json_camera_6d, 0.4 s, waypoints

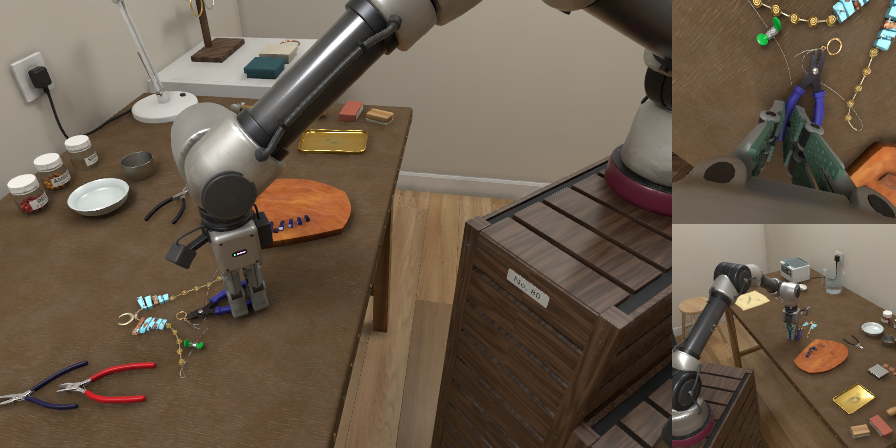R -128 106 688, 5 79 62, -39 -55 74, 10. Camera 520, -4 -79 -61
{"arm": {"position": [-0.128, 0.106, 0.688], "rotation": [-0.918, 0.280, -0.281, -0.393, -0.552, 0.735], "gripper": 0.010}}

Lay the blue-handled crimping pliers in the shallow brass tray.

{"arm": {"position": [-0.130, 0.072, 0.662], "rotation": [-0.918, 0.278, -0.282, -0.393, -0.553, 0.735], "gripper": 0.000}}
